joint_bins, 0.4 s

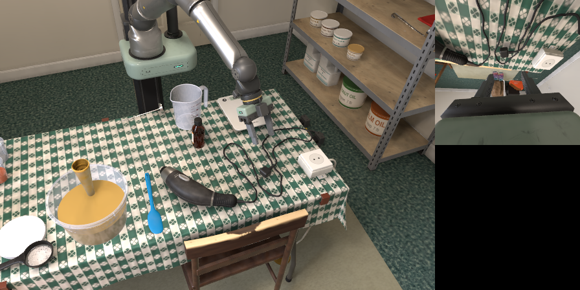R joints -15 50 5 69 -6 31 3, 764 235 165, 48 16 -86, -32 95 0, 60. Torso joints 492. Base. Camera 1511 -201 965, -67 25 -70, 34 94 1

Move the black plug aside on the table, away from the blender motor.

128 144 129 126 126 107 124 139 128 128 128 128
